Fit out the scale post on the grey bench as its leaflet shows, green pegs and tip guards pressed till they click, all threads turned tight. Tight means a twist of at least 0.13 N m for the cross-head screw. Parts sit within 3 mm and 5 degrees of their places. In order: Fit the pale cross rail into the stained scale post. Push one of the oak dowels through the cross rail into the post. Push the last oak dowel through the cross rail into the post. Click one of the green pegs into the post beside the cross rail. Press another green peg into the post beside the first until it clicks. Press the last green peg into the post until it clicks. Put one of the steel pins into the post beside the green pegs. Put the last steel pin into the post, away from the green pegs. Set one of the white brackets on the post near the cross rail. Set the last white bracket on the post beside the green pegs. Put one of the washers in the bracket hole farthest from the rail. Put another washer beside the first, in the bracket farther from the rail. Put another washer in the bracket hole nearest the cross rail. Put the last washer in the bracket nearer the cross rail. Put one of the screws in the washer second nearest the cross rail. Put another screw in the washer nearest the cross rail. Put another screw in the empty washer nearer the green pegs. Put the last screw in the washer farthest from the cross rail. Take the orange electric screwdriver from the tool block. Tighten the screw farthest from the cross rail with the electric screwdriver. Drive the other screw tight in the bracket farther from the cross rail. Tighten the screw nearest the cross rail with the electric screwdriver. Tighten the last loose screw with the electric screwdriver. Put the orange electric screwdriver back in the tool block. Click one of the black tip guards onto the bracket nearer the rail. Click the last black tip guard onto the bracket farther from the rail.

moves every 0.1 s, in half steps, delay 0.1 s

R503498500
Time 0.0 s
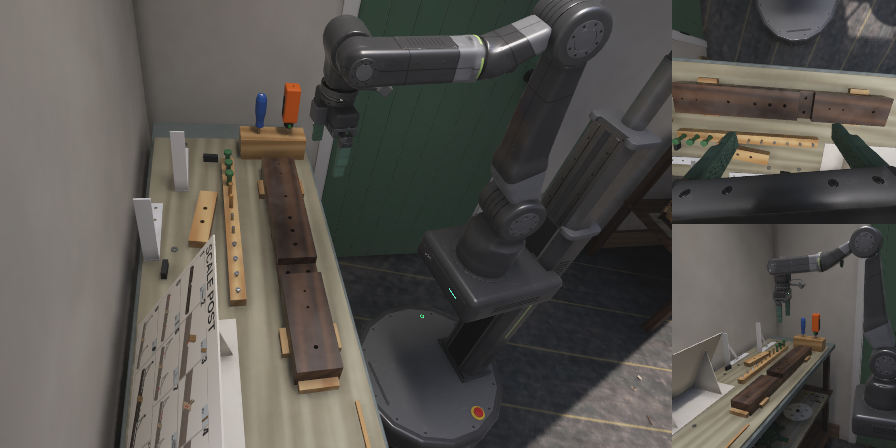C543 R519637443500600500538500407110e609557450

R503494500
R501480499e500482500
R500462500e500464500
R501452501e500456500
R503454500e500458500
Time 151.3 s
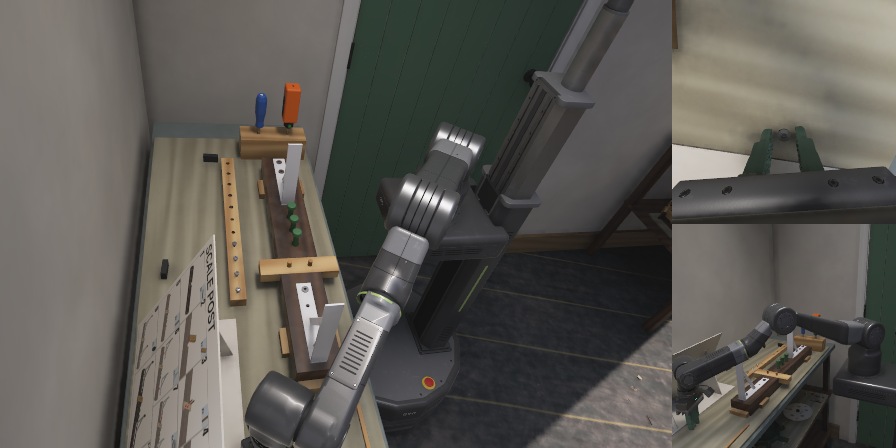C543 R509713321500600500547500412026e557619392

hold
hold
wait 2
R500494503
R501484504500502500500
R501454516500504500500
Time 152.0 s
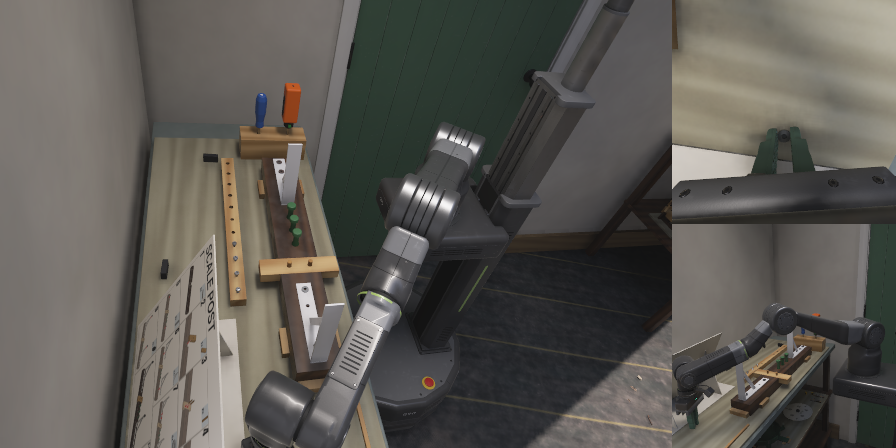C543 R509713321500600500547500412014e557619392

R500426533500508500500
R495412554499514501500
R494416569500520500500
R492424579500522500500
R492432585501522499500
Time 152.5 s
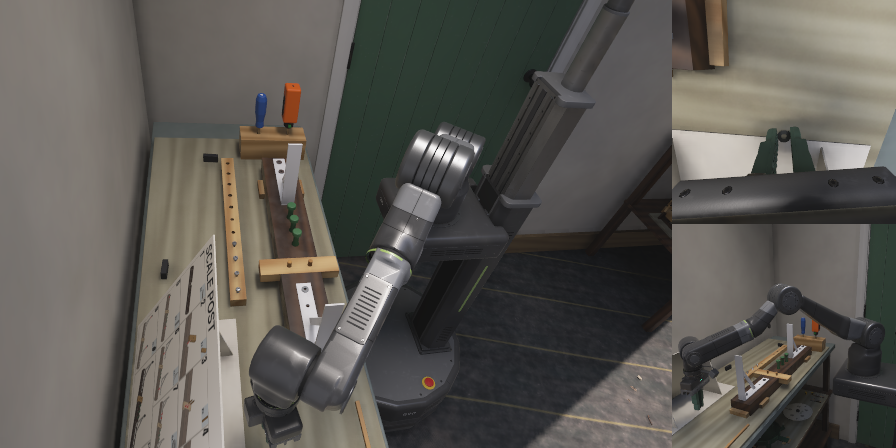C543 R508695331500600499538499407014e558599401

R489438590501520499500
R488448596500516500500
R494462602501510501500
R504474606
R515490607
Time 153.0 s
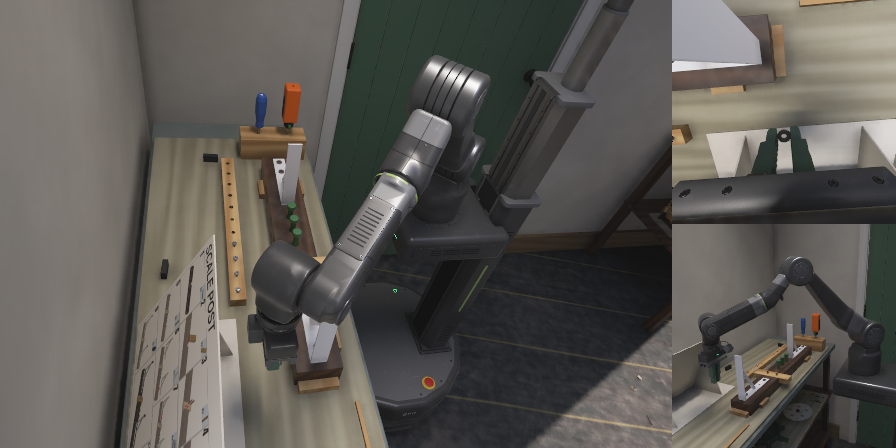C543 R505680359499600499522500403014e560574421

R525502606
R536514603
R544524596
R548538589
R548548581
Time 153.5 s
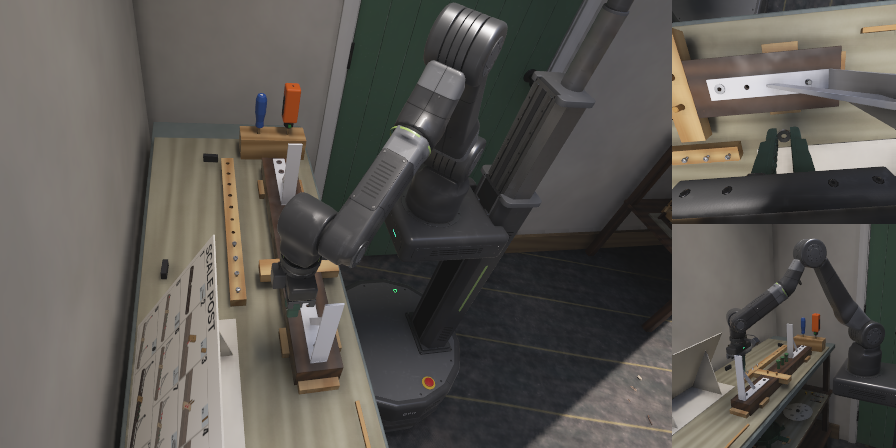C543 R512683383499600500523500403014e563564432

R538556561
R524556538
R511542517
R504522507
hold
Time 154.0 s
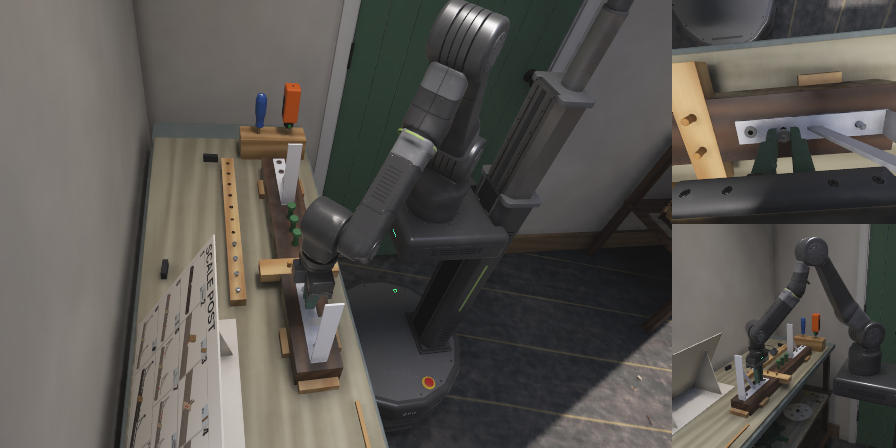C543 R520697396499600500523500403014e563564432

R501500501
hold
hold
R501502501
R503506503
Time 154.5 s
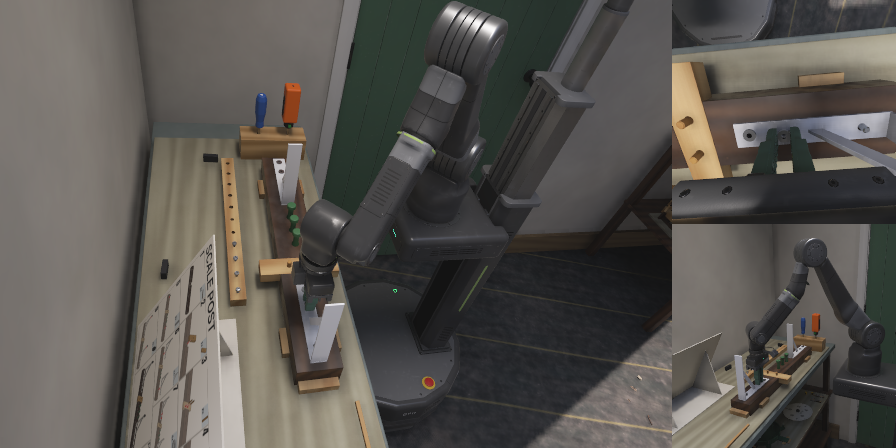C543 R520698396499600500522500403014e563564432

R503506503
R501504501
hold
hold
hold
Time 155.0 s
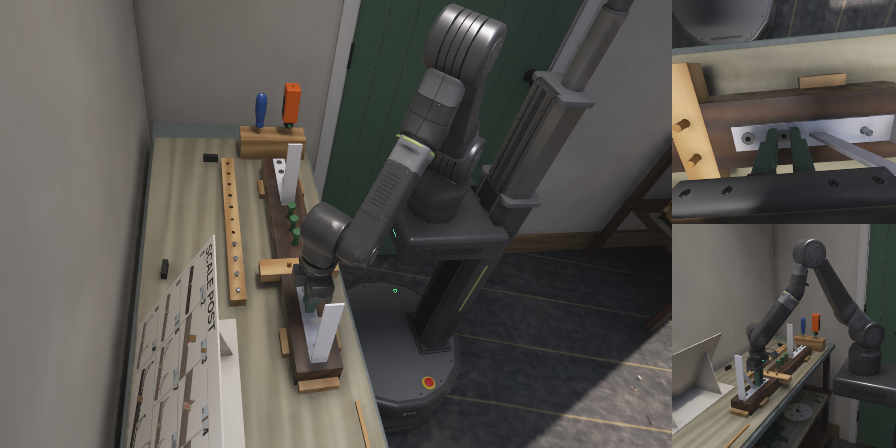C543 R521699396500600500522500403014e563565431

R500498503500500500510
R500498503500500500509
hold
hold
hold
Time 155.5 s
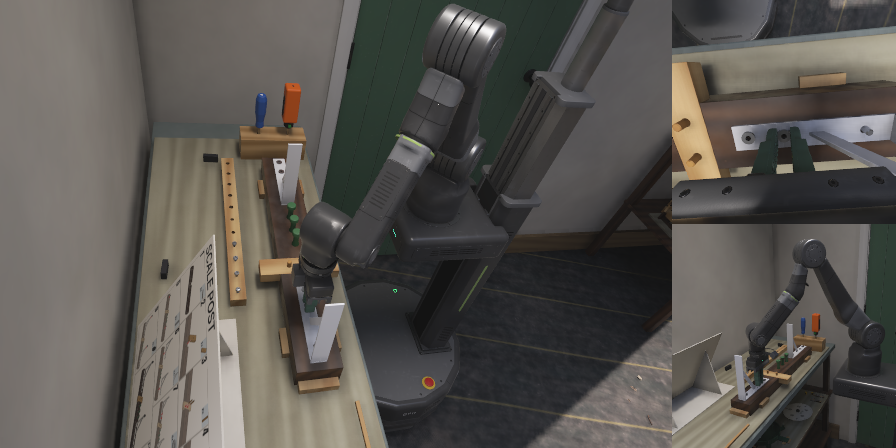C543 R520699396500600500523500403023e562565431

hold
hold
hold
R501492501
R500486503
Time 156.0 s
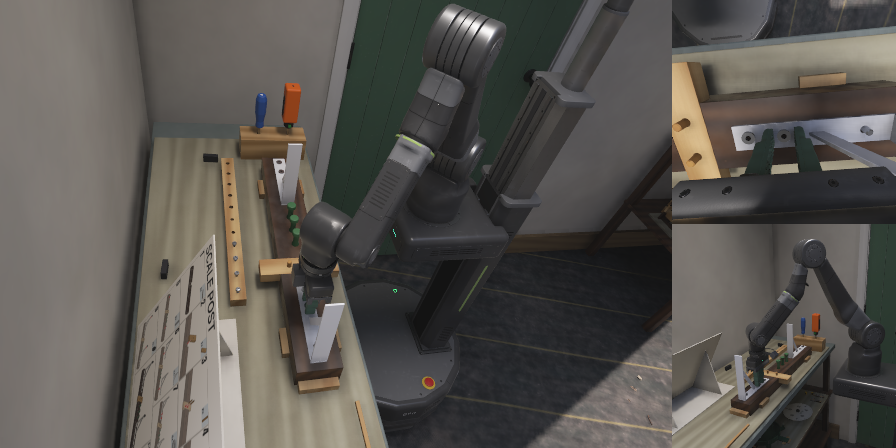C543 R520699396500600500522500403023e562565431

R486482505
R466484510
R439490516
R419496519
R409500523
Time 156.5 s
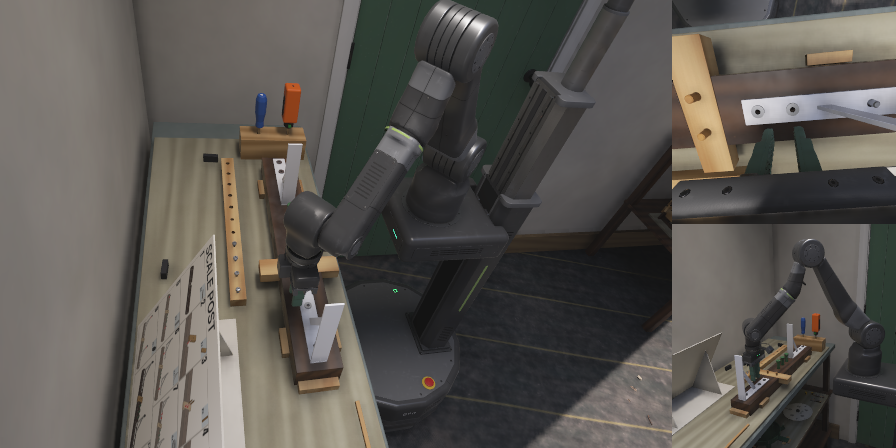C543 R511696398500600500522500403023e559565433

R409504525
R410510527
R414514526
R433516522
R454518515
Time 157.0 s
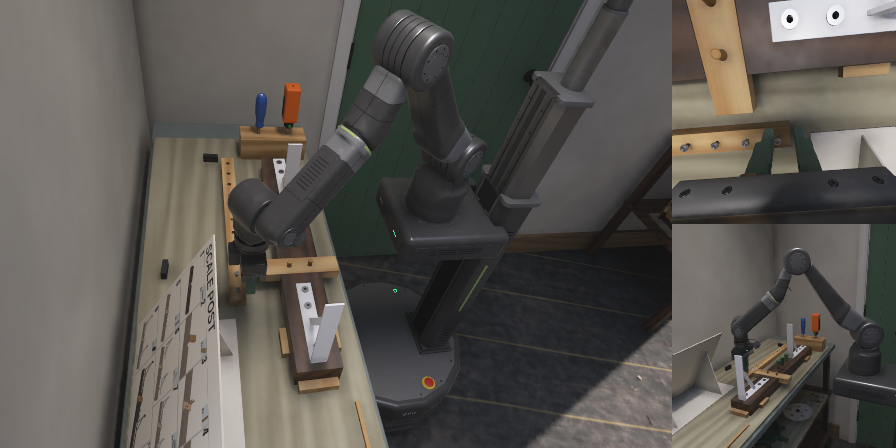C543 R485699405500600500523500403023e542574435

R478516509
R493512504
R501506501
hold
hold
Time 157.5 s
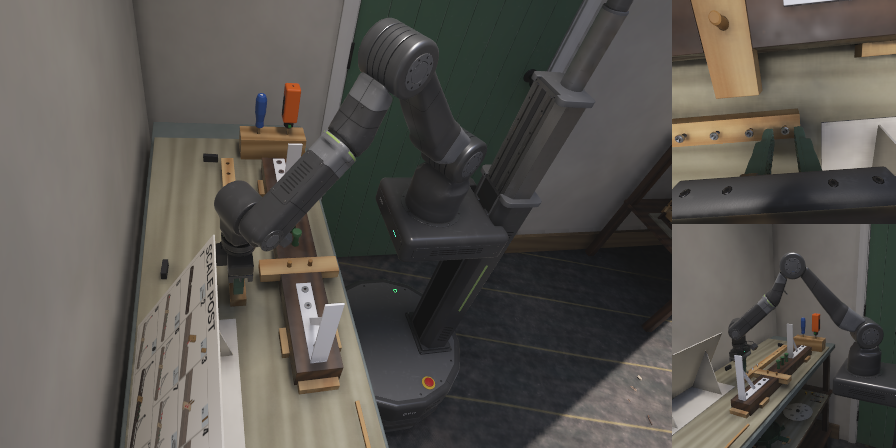C543 R482702406500600500522500403023e540576435

R501506501
R503514500
R503516500499500499500
R501512501
hold
hold
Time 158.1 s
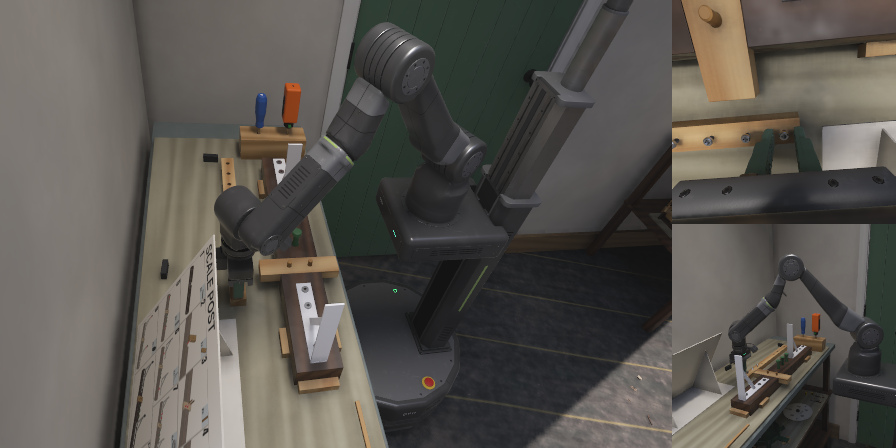C543 R482705405500600500523500403023e538578434

R501498501500500500477
hold
hold
hold
hold
hold
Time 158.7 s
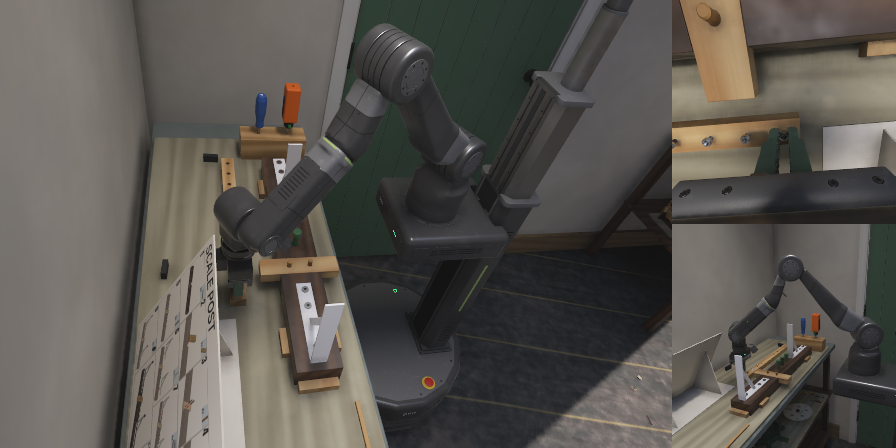C543 R482705405500600500523500403010e538578434

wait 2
R503484503
R504468502
R520458498
R538458494500496500500
R563462488500492500500
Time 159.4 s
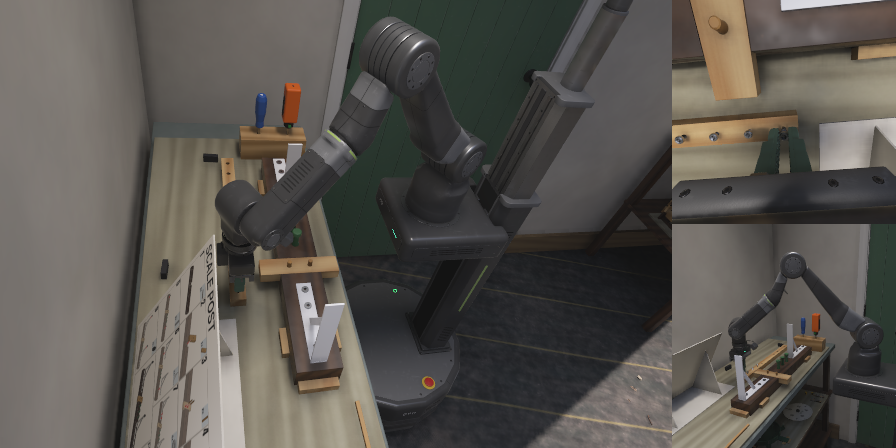C543 R484700405500600500522500403010e541575435

R580470483500490500500
R590478479500488500500
R593484479500488500500
R591486480500490500500
R587488482500492500500
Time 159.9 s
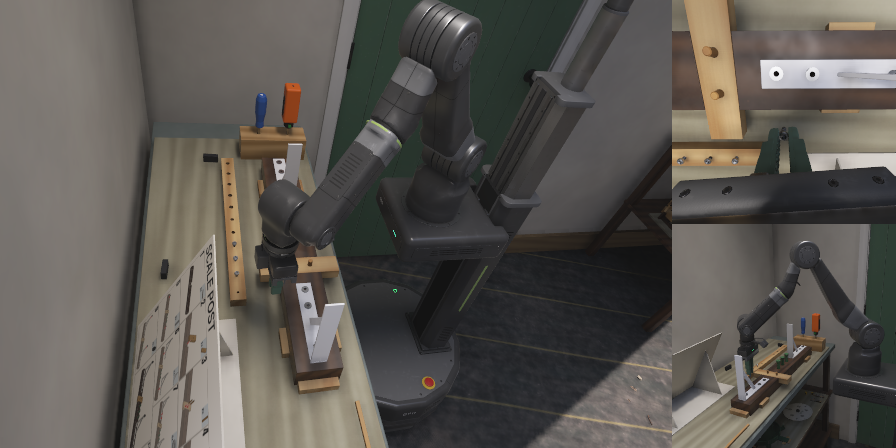C543 R507693399500600500532500405010e559564435

R571490485499494499500
R548496490
R524504497
R508508500
hold
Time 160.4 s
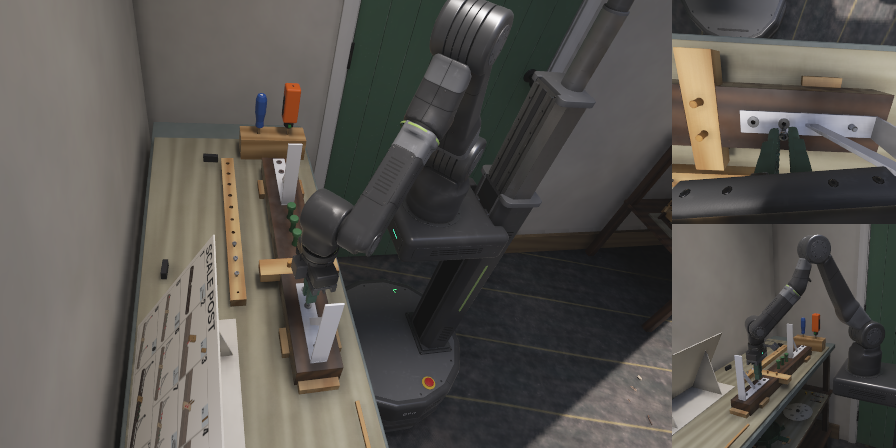C543 R520692396500600500536500407010e565562435

R500502503
hold
hold
R503502503
R503506506
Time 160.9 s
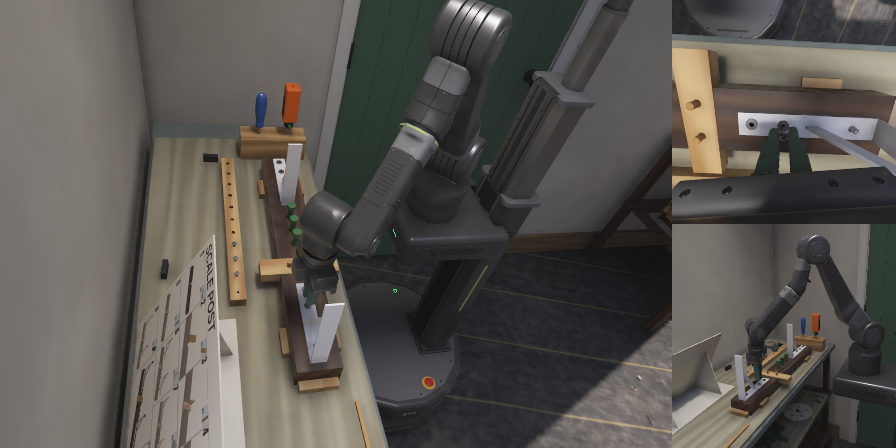C543 R520693396500600500536500407010e564562434

R501508504
R500506503
hold
R501500501
R501502501
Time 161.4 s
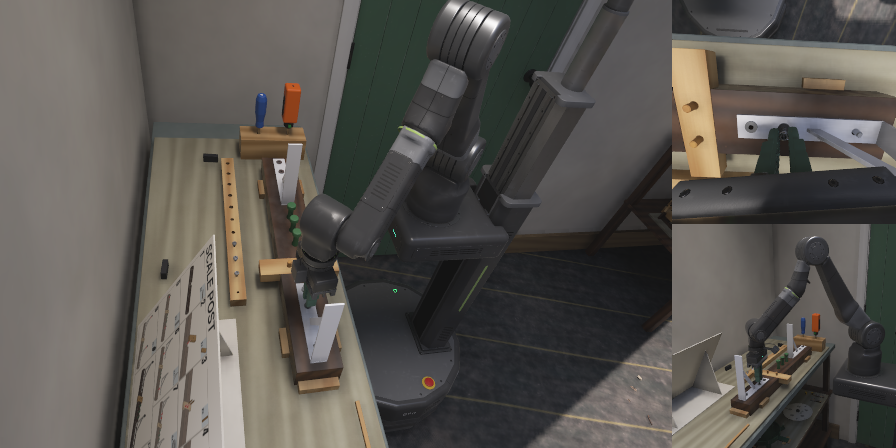C543 R520695396500600500536500407010e564563433

R501506501
R500506503
R501506504500502500500
R503502503500516500500
R503502503500530500500
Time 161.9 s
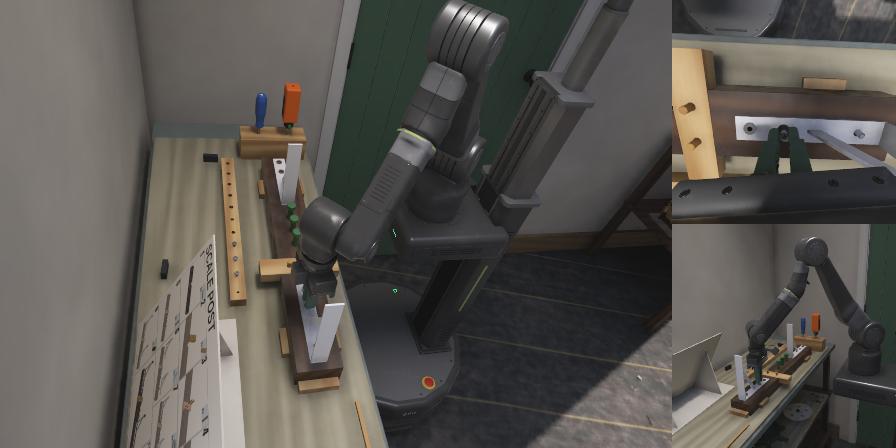C543 R520696396500600500531500405010e563564433

R503502503500538500500
R503502503500540500500
R501500501500540500500
R501500501500536500500
R503496503500522500500
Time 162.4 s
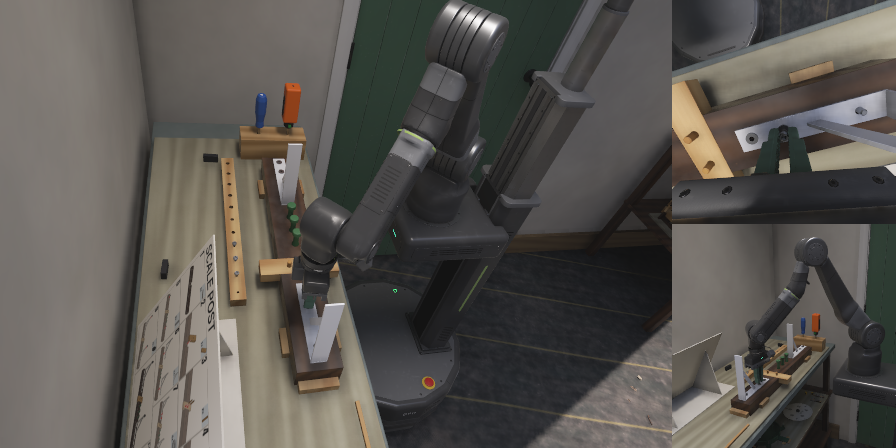C543 R520696396500600500497500400009e563564432

R501494501
R501492501
hold
hold
R501496501500502500512
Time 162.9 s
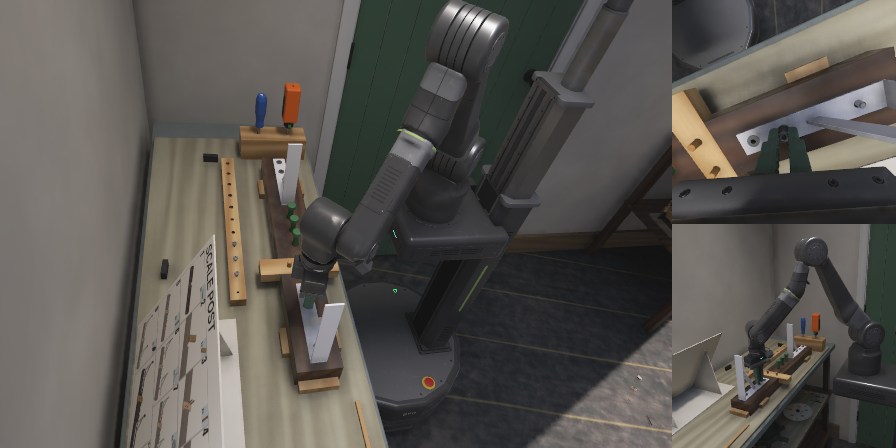C543 R520696396500600500493500400009e563564433

R503498503
hold
hold
hold
hold
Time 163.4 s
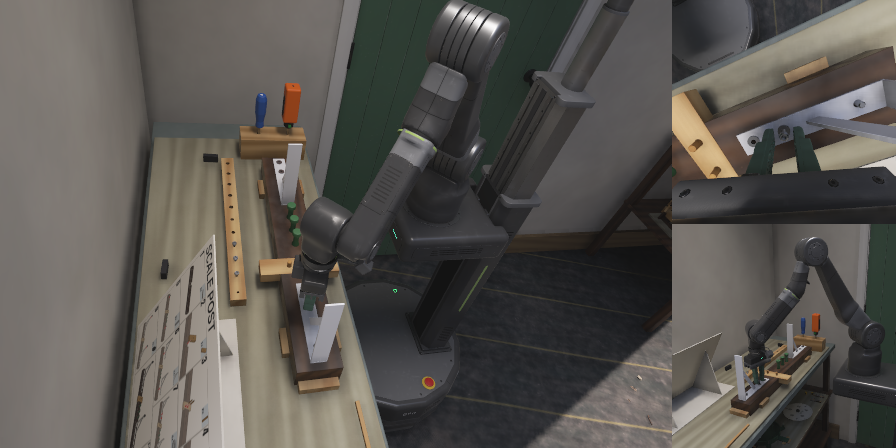C543 R520696396500600500492500400021e563564433

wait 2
R500488503
R497478503
R481478512497498500500
R462484524499496501503
R437494538500490500500
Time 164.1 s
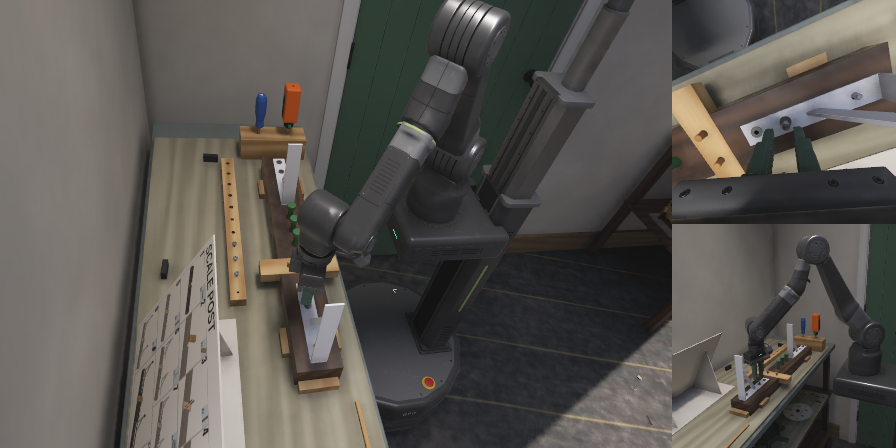C543 R516692399500600500494500400021e562562436

R416502545500482500500
R406508549500478500500
R405512551500476500500
R406518549501476501500
R409520547501476501500
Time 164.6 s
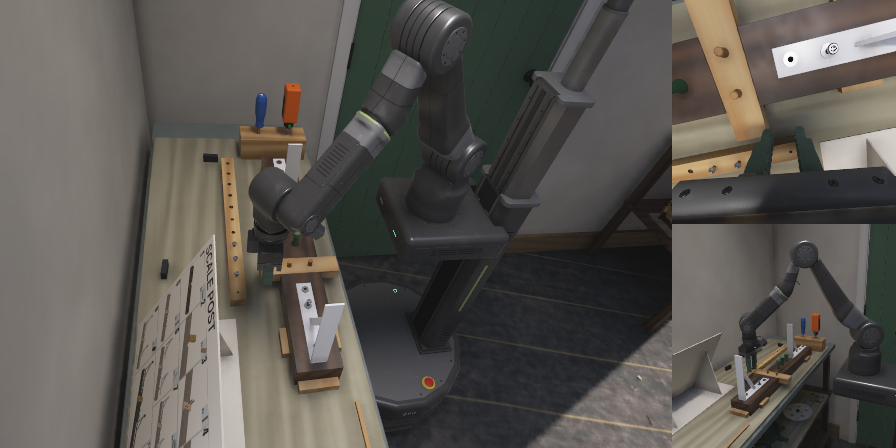C543 R492695411500600500514500401024e547568440

R425524537500484500500
R448528527500492500500
R474524513500496503500
R493516504
hold
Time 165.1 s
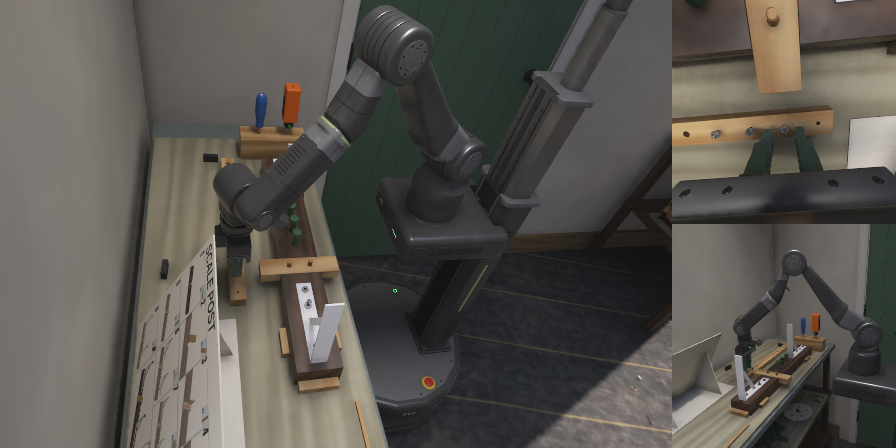C543 R479701417500600500522500403024e538574441

R501500501
R501498501500500500500
hold
R501500501
R501506501
R504514502
R504514502
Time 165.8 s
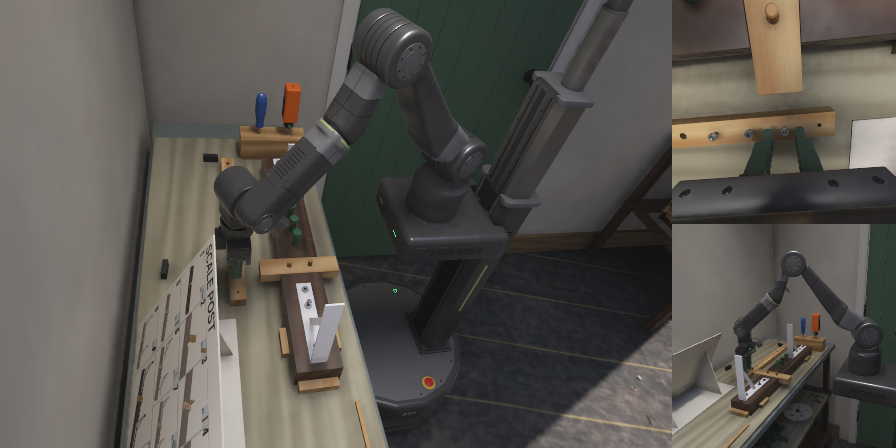C543 R479703417500600500522500403024e537575440

R501512501
R501506501
hold
hold
R501498501500500500475
hold
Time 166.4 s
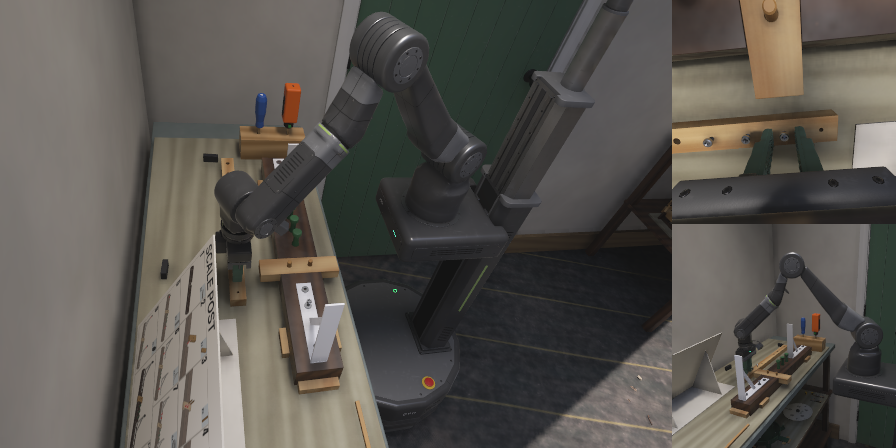C543 R480705416500600500522500403024e536576439

hold
hold
hold
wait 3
R501484501
R504468502
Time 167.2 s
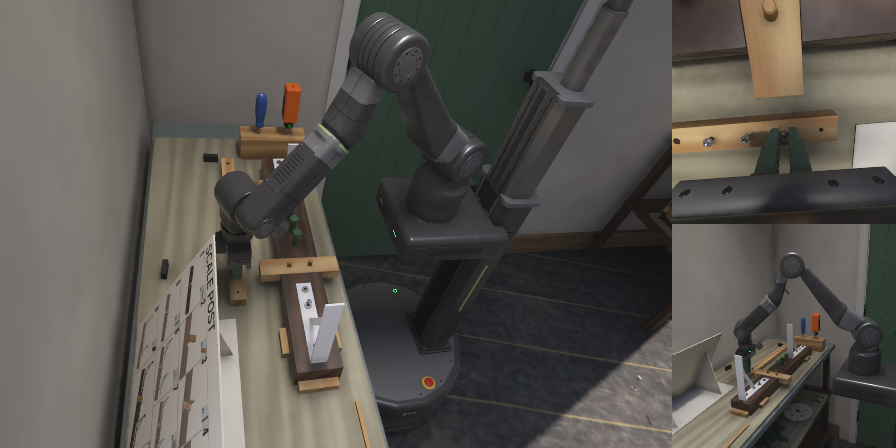C543 R480705416500600500522500403010e537576439

R519456496500498500500
R537454490500494500500
R561458486500490500500
R581464484500486500500
R594474483500484500500
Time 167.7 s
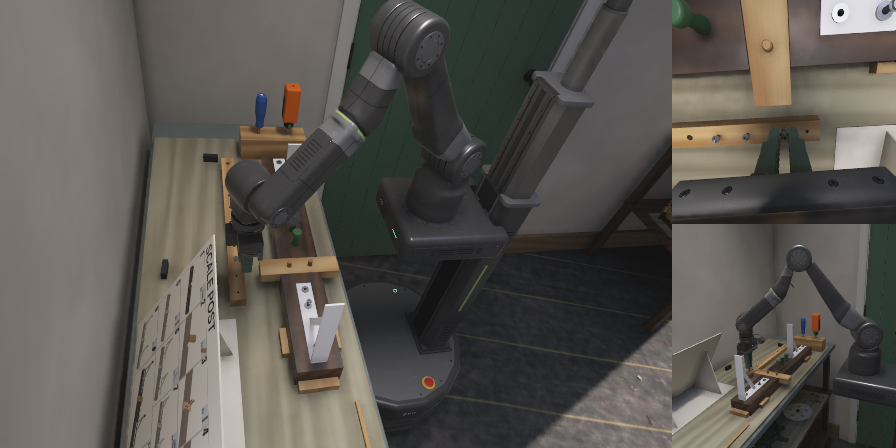C543 R489694414500600500527500404010e548566442

R595482482499486499500
R594488480499492499500
R588492477
R570496481
R549502487
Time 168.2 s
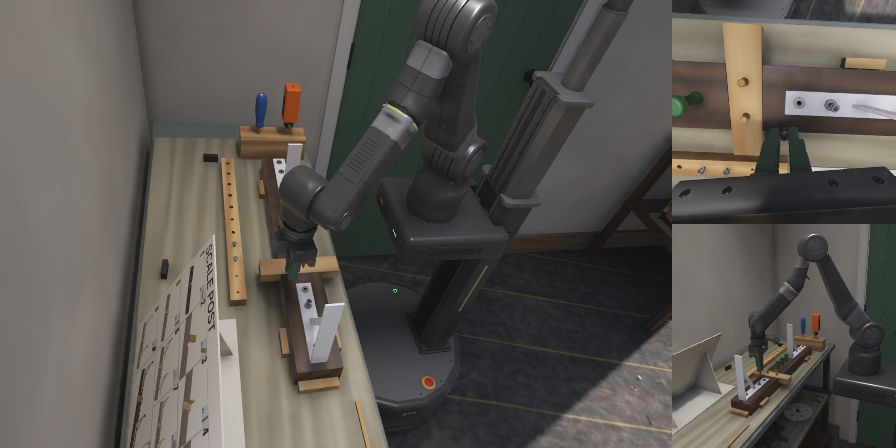C543 R512691409499600500535500406010e560560441

R524508494
R510510499
R501506501
hold
hold
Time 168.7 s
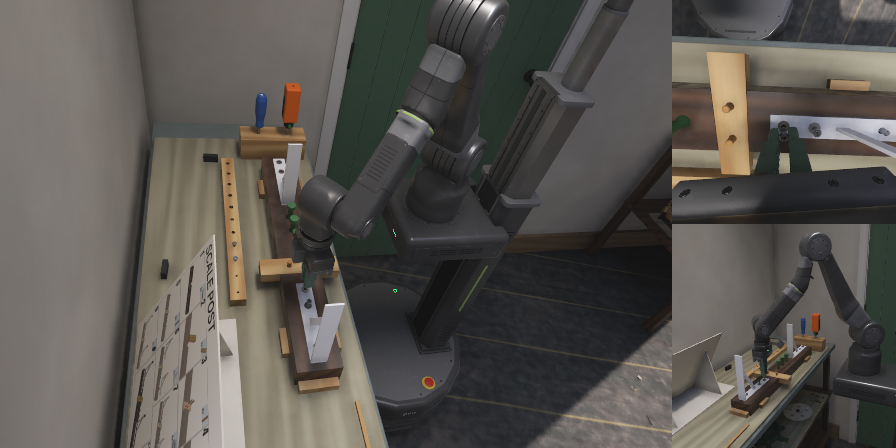C543 R518693407500600500535500406010e563560440

R500504503
R501508504500498503500
R503508503
R501506501
hold
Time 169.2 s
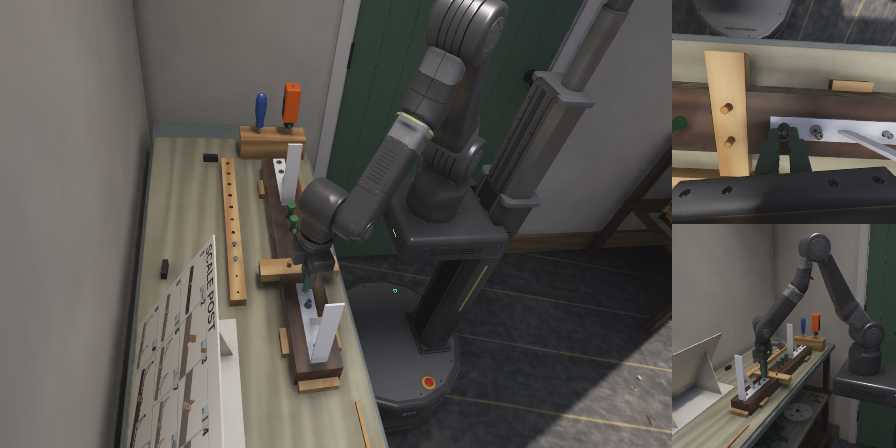C543 R518695407499600500536500407010e563561438

R499502501
R500502503
R500504503
R501506501
R501506501500504500500
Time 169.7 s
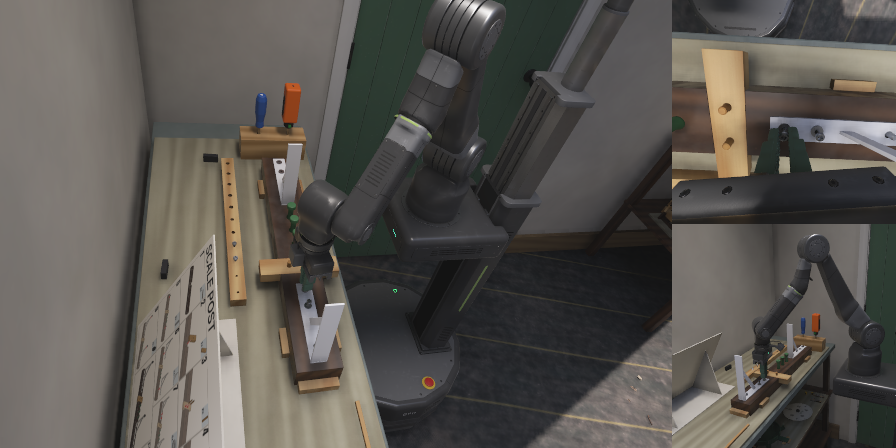C543 R518696407499600500536500407010e562561438

R500502503500518500500
R500502503500530500500
R500502503500538500500
R500502503500540500500
R500500503499540501500
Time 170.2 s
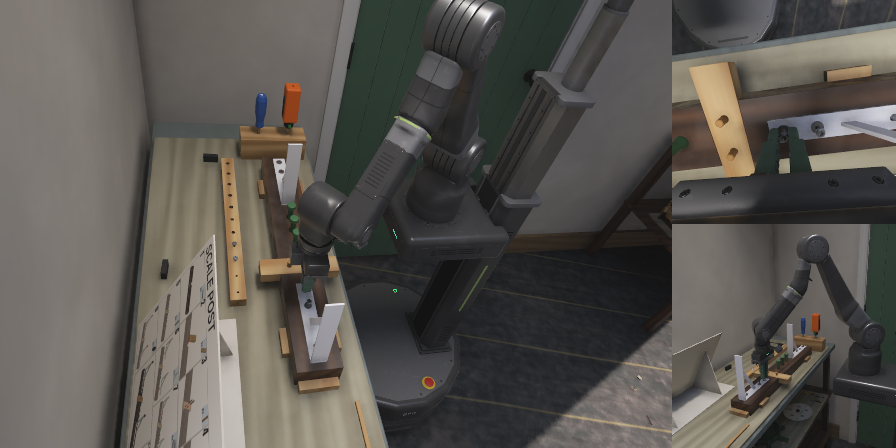C543 R518696407499600500514500401010e562562437

R500500503499536501500
R499496501500522500500
R499494501
R499492501501502501500
hold
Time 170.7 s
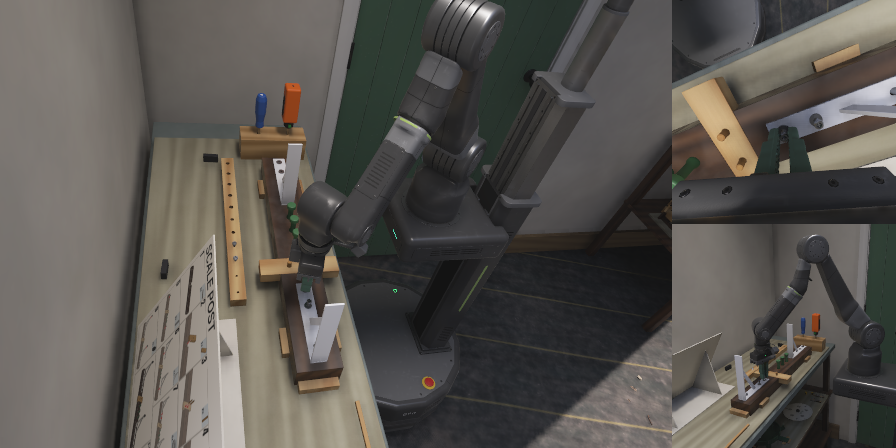C543 R518696407499600500493500400009e562562437

hold
R500496503499500501512
R500498503
hold
hold
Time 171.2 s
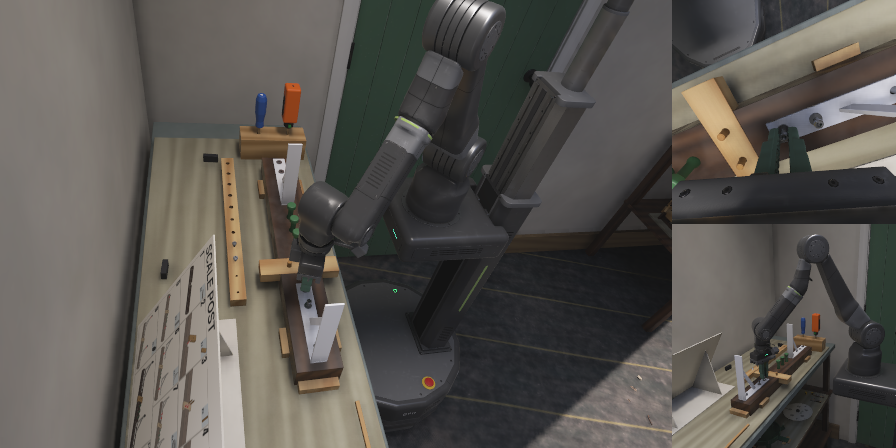C543 R518696407498600500493500400010e562561437

hold
hold
hold
hold
R501488501
R498478504
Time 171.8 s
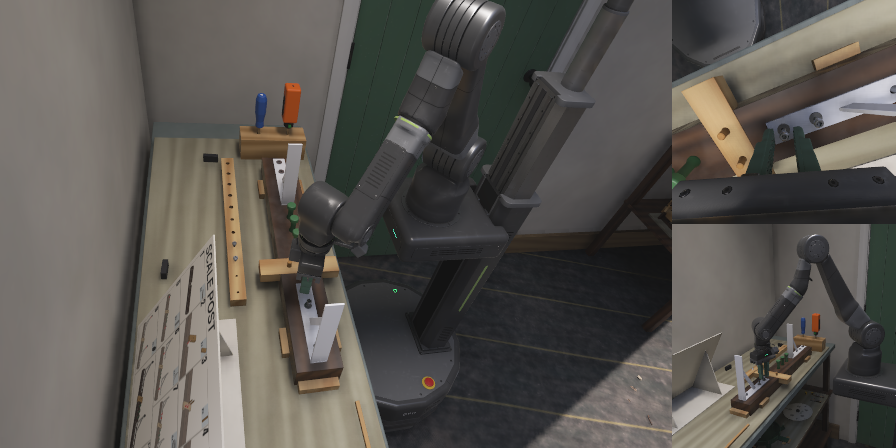C543 R518695407498600500493500400021e562561438

R485476514500496500500
R468482524499492499500
R445490541499490499500
R426496556500486500503
R420504564501484499500
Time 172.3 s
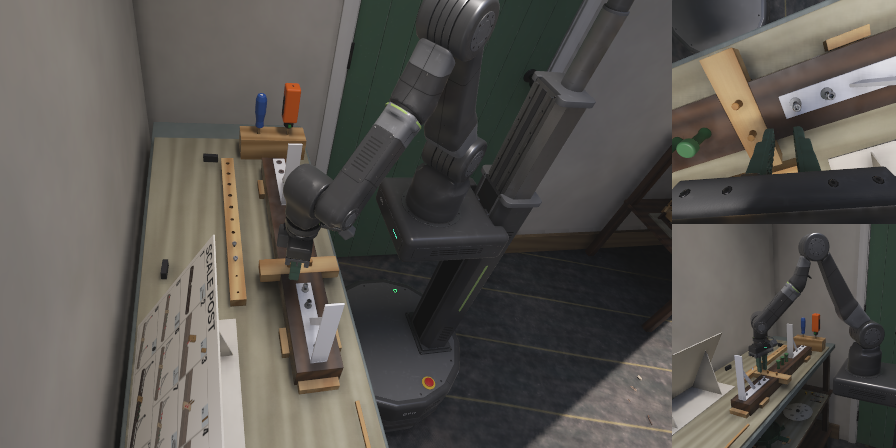C543 R509691413499600500499500400021e560560442

R420508564501484499500
R420512564500484500500
R420514564500484500500
R420518564501484501500
R423522558501484501500
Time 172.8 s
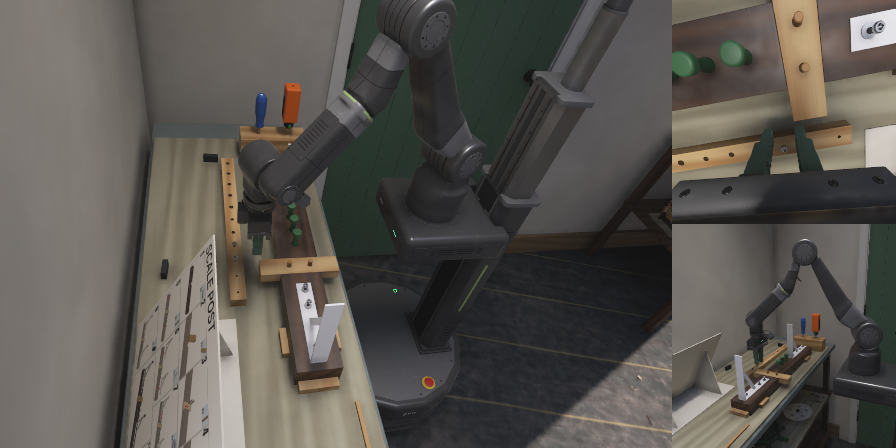C543 R487695430500600500514500401024e545565449

R439524546500488500500
R458526534500492500500
R478522518
R494516505
hold
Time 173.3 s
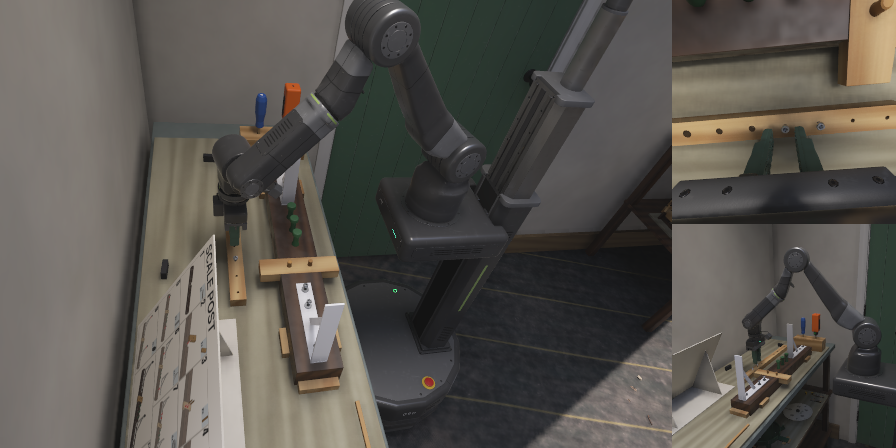C543 R474701439501600500522500403024e533572452

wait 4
R503500500
hold
hold
hold
R503506500
R503514500
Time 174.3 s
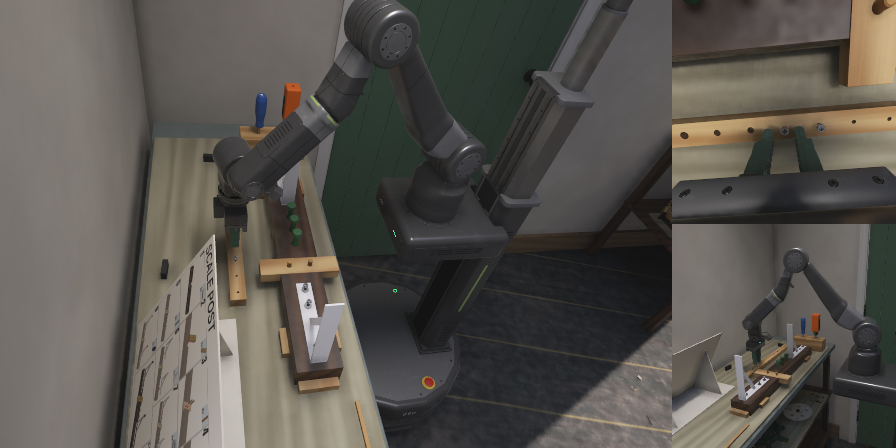C543 R474702438500600500522500403024e533572451

R503516500
R501512501
hold
R501500501
R501498501499500501475
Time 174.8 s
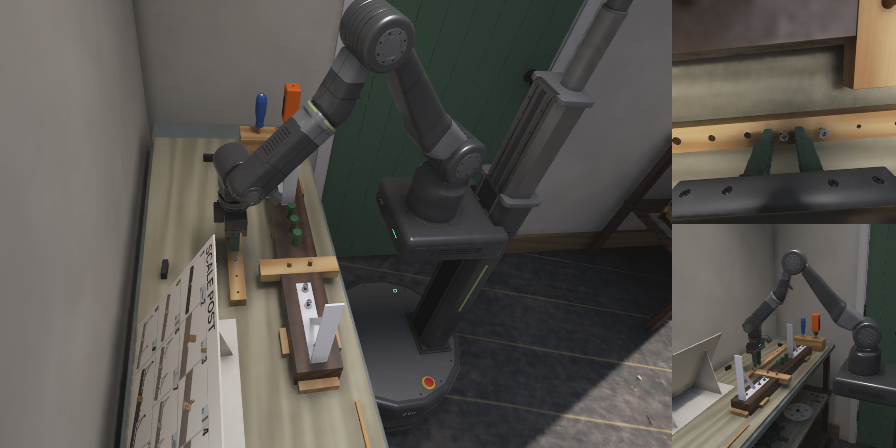C543 R475705438500600500522500403024e531574450

hold
hold
hold
hold
hold
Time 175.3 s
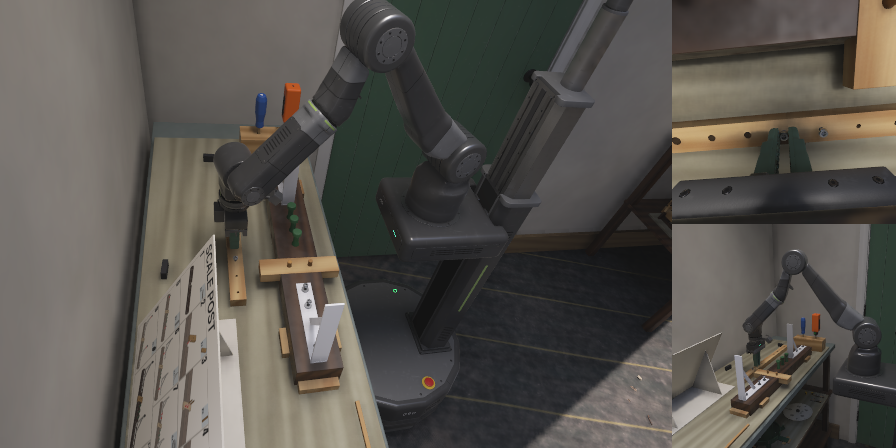C543 R475705438500600500522500403010e531574451

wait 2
R503484500
R500470503
R494460520
R484460542500498500500
R474462568500496500500
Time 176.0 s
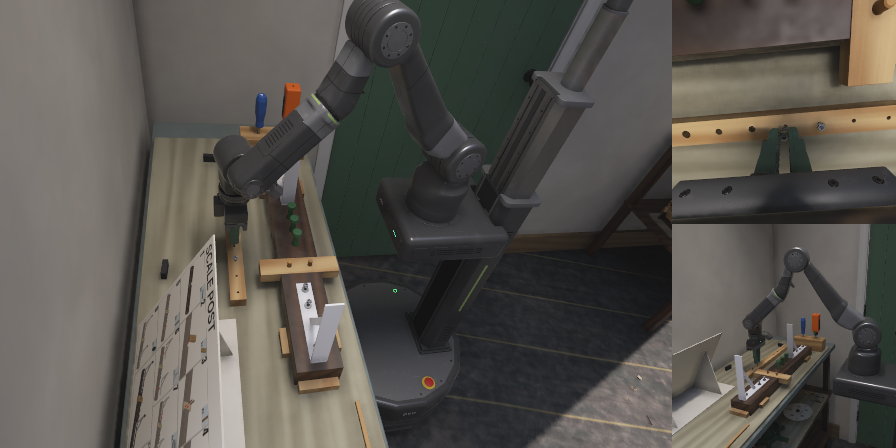C543 R474700440500600500522500403010e533571453

R470468588500494500500
R476476600500494500500
R488484604501494499500
R504490603503494500500
R516494602501492501500
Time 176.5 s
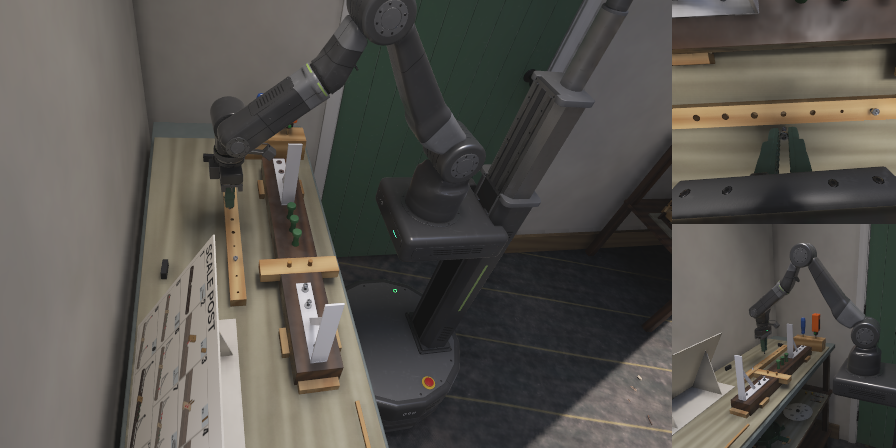C543 R468693463501600499527499404010e532568466

R532496599501492501500
R545496595500494500500
R558494588500494500500
R568494581501494499500
R574494573503494500500
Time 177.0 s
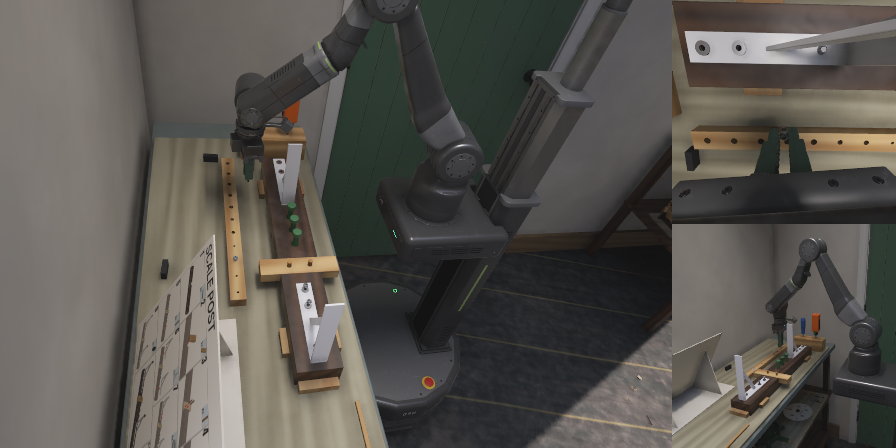C543 R477692489500600499533499406010e536562480

R577494565
R566496550
R548500534
R525506515
R510510505
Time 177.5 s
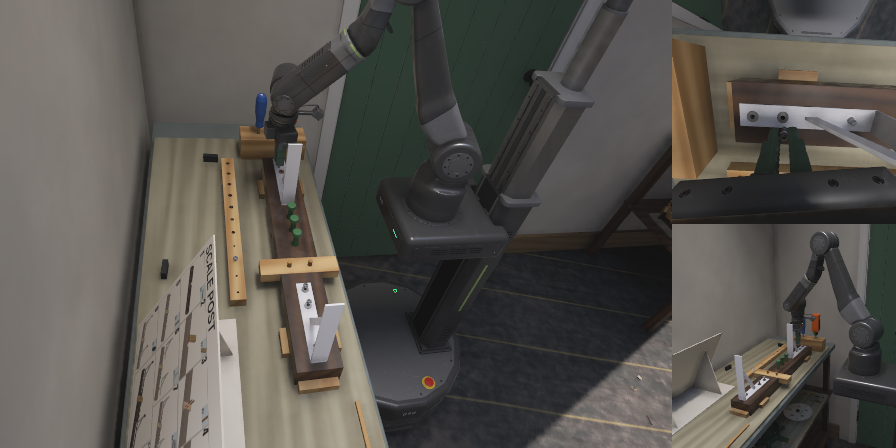C543 R494691504500600500536500407010e545557487

R503508500
hold
hold
hold
R503502500499500501500
R504506499497500503500
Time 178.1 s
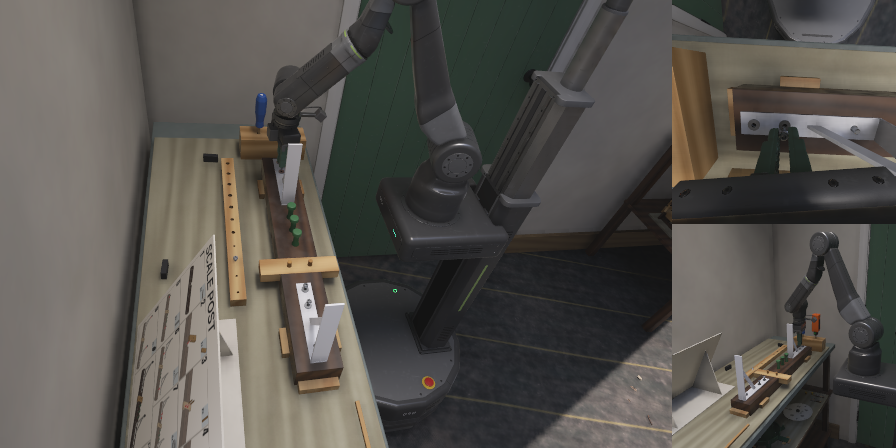C543 R495693505500600500536500407010e544557488

R504508499
R503506500
R500504500
R499502499
R500504500
